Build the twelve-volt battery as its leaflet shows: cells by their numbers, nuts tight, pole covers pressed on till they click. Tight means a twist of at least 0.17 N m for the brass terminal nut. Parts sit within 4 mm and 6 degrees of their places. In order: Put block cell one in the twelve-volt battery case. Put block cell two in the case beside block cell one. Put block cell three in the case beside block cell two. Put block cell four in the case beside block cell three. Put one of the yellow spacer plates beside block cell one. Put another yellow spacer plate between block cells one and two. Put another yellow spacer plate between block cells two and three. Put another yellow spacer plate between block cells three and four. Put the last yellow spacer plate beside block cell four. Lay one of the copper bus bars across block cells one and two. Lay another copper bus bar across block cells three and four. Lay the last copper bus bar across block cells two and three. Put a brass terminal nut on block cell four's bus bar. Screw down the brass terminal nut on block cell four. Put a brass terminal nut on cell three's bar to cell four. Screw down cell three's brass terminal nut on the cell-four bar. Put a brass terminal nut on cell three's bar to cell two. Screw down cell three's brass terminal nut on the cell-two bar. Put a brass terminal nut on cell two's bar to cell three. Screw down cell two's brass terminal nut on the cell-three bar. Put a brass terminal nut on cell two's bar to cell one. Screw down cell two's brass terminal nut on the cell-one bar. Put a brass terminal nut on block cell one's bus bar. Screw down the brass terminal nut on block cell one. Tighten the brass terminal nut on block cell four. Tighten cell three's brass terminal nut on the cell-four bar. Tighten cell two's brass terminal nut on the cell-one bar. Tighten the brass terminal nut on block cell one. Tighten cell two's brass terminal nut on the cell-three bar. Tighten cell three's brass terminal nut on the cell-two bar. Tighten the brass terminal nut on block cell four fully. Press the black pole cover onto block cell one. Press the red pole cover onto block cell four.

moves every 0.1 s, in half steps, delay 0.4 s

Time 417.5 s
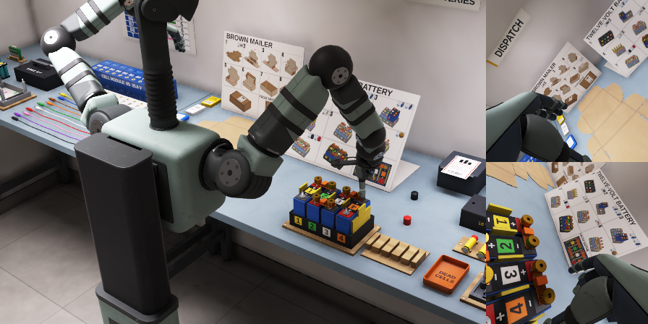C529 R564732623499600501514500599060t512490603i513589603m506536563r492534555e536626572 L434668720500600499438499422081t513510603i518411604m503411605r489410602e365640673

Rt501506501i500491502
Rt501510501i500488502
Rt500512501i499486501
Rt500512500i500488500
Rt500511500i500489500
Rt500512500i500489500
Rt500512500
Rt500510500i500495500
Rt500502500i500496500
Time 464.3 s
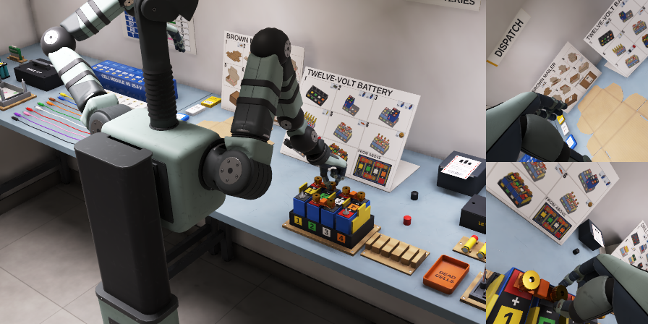C529 R546739636500600499589500545004t509528604i513552605m505537553r491536547e506626606 L434668720500600499438499422081t513510603i518411604m503411605r489410602e365640673

R496498504502486502500t499499500
R496498502500478502500t500499500
R498500500500460502500t501499500i500500499
R498500500500438502500e568494452
R500500498502424500500t501495500i500503500
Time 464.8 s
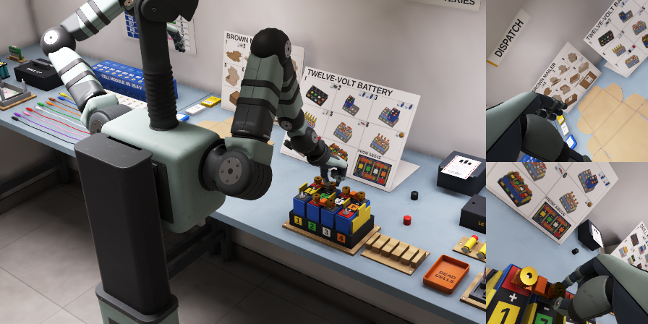C529 R546738636500600500587500549007t509526605i513554605m505537553r491536547e507625605 L434668720500600499438499422081t513510603i518411604m503411605r489410602e365640673

R502498496502416500500t502492499i500506500m500499504r500499504
R502498496500420500500t503493499m500500505r500498505
R502498496500448500500t502496500i500503500m500500506r500498507
Rt501499500i500499500m500500505
Rm500500504r500500503
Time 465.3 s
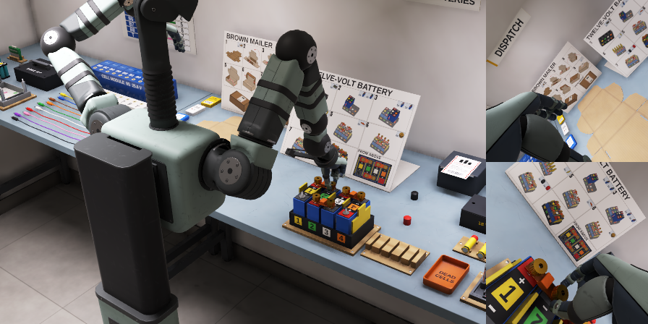C529 R545738637499600500547501588013t510522604i512558605m505537554r491536548e526625591 L434668720500600499438499422081t513510603i518411604m503411605r489410602e365640673

Rt500501500m500500502r500500502
Rm500500502
hold
Rt500502500i500497500
R500500498t500504500i500496500
